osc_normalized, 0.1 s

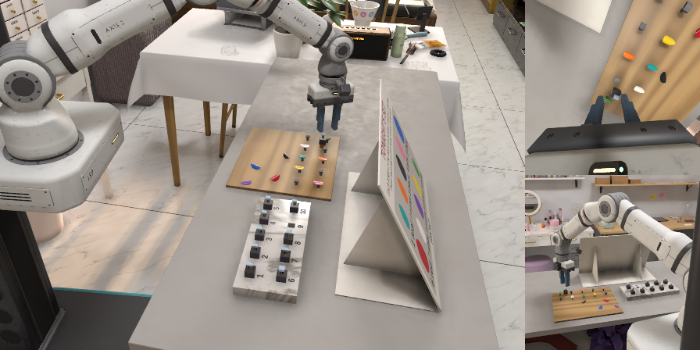R 690 294 76, 0 0 -100, -92 -39 0, 31. Base. Camera 606 -848 699, -6 82 -57, 100 9 1

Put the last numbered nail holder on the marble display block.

[-0.013, 0.004, -0.001, 0.000, -0.002, -0.195, 0.44, 0.000, 0.000, 0.000]
